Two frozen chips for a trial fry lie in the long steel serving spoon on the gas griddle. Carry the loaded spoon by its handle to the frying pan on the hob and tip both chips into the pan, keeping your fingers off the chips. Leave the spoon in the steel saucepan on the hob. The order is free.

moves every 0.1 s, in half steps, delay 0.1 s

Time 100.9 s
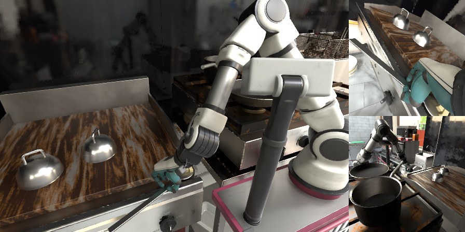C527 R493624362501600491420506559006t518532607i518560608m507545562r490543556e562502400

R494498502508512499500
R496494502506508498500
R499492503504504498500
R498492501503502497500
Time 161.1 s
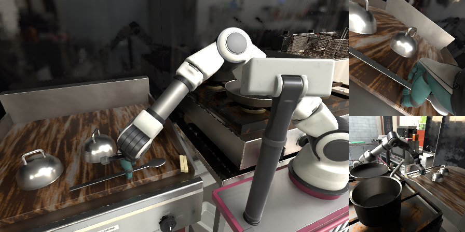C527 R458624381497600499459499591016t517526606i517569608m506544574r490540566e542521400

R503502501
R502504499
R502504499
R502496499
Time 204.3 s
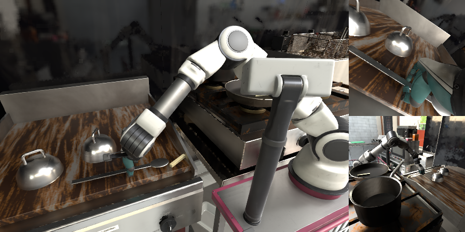C527 R459622381492600499464499593005t518532607i518560608m507544563r490543556e543520401

R516494491499490503500
R515496494501492502500
R508496494
hold
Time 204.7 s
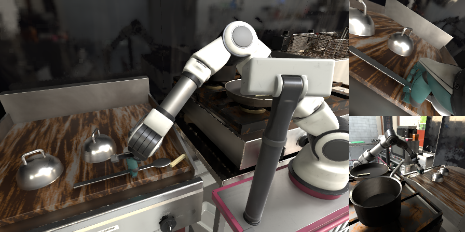C527 R462622380491600498458498591006t518532607i518560608m507545563r490543556e545517401

hold
R505496496499498503500
R510496492498494505500
R512496486498492505500
R515498483500492504500
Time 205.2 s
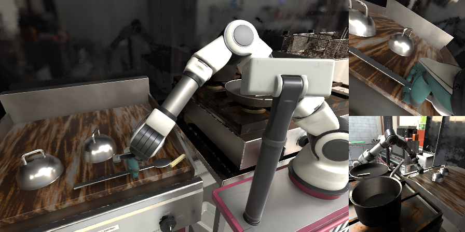C527 R463622379489599497456498590006t518532607i518560608m507545563r490543556e547516401

R516498482500492504500
R515496483501492502500
R515496485
R516496482500496500500
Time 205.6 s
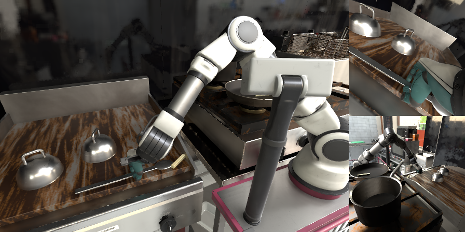C527 R465622376487599496451497587006t518532607i518560608m507545563r490543556e548514401

R516496482500496500500
R516496482500496500500
R517498484500496500500
R517498484500496500500
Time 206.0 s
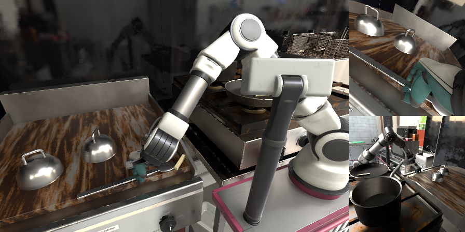C527 R468622372487599496449497586006t518532607i518560608m507545563r490543556e549513399

R517496484
R518496486500498500500
R519496488500498500500e503496503
R519496488500498500500
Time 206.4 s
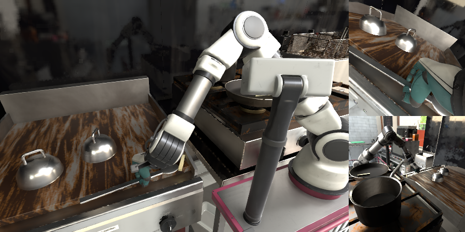C527 R472622369487599496447497585006t518532607i518560608m507545563r490543556e550511398

R519498488
R520498485
R517496484
R515496483
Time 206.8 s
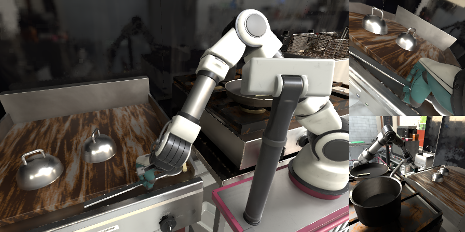C527 R475622367487599496446497584006t518532607i518560608m507545563r490543556e551510398

R509498481
R505498481500502500500
R499496483
R497496488500502500500
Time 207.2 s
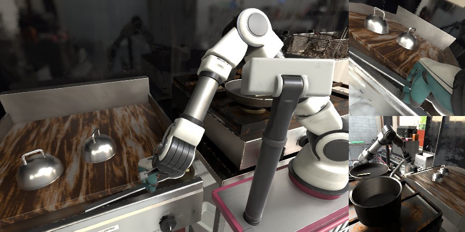C527 R477622363487599496447497584006t518532607i518560608m507545563r490543556e551510396

R500496494
hold
hold
hold
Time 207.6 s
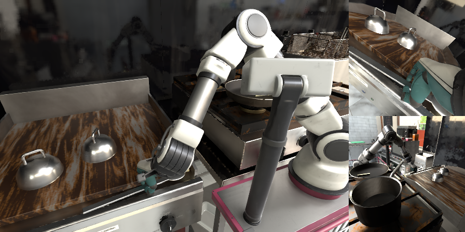C527 R477622362487599496447497585006t518532607i518560608m507545563r490543556e550510395

R502500499
R500504500498502501500
R499508498
R500510500498502501500
R502506499498502501500
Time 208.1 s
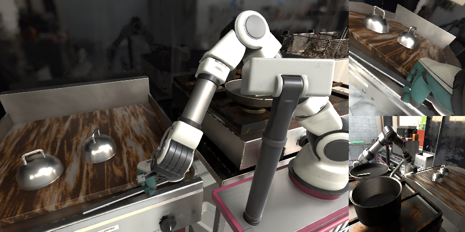C527 R476624362487599494448498586006t518532607i518560608m507545563r490543556e549512395

R507500501
R512498502
R515498505501500502500
R518498506
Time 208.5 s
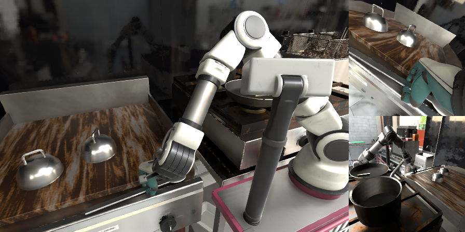C527 R478625362486599494449498586006t518532607i518560608m507545563r490543556e550511395

R518496506
R518496506
R518496506
R517496504
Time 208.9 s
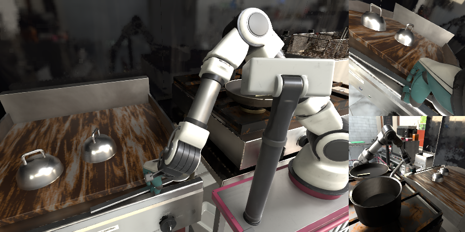C527 R481625364486599494449498586006t518532607i518560608m507545563r490543556e551510396

R514496503
R509496501502500499500
R504496498503500497500
R501494497504500494500
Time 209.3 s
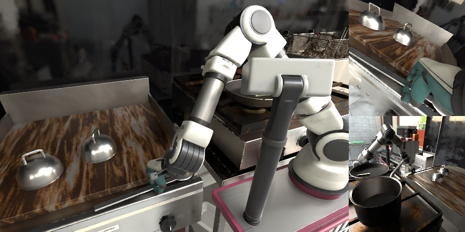C527 R483624364486599495449497586006t518532607i518560608m507545563r490543556e553508396

R501494497506498493500
R501492497506498493500
R501492497506500493500
R501494497504500494500
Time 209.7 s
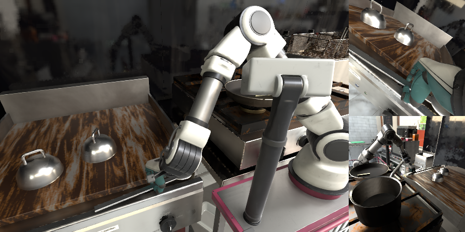C527 R483624364491600498448497585006t518532607i518560608m507545563r490543556e552509395

R501494497503498497500
hold
hold
hold
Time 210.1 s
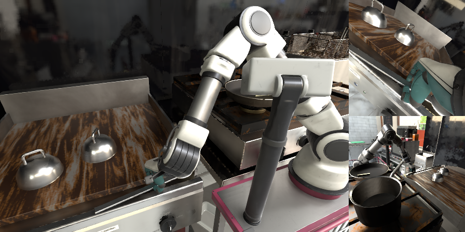C527 R483623364493600500447496585006t518532607i518560608m507545563r490543556e552509394

R499498498
R496496500
R487496501500498500500
R484494502501496502500
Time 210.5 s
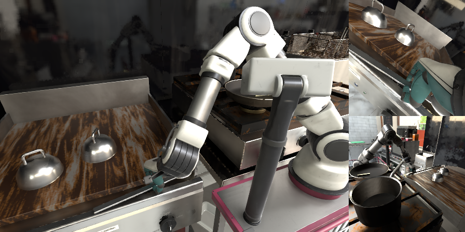C527 R482623364493600500447497585006t518532607i518560608m507545563r490543556e551509394

R482494503499494503500e496506512
R482494503499494503500
R480496504499496503500
R482496503
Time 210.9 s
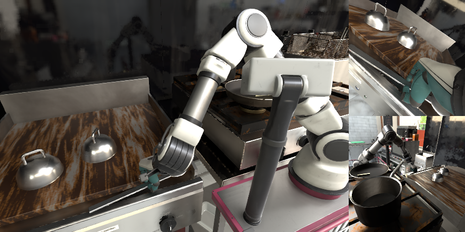C527 R478623365492600499444496583006t518532607i518560608m507545563r490543556e551510396

R482496508499498503500
R482494510
R484496509
R484496509498498501500
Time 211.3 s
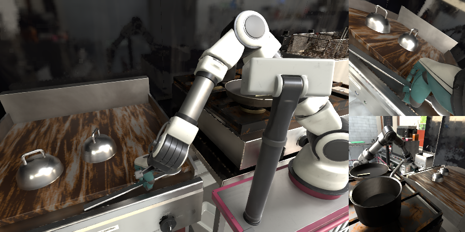C527 R474622367491600499443496582006t518532607i518560608m507545563r490543556e550511397

R482496510
R483494511
R488496512
R491496515
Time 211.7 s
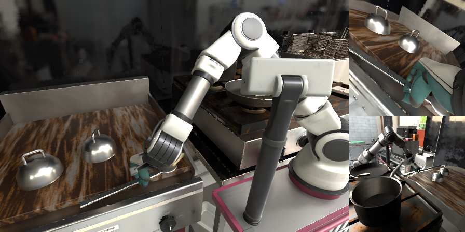C527 R470622369491600498442497582006t518532607i518560608m507545563r490543556e549512398

R492496518499500503500
R492496518499502503500
R492496518
R494496516
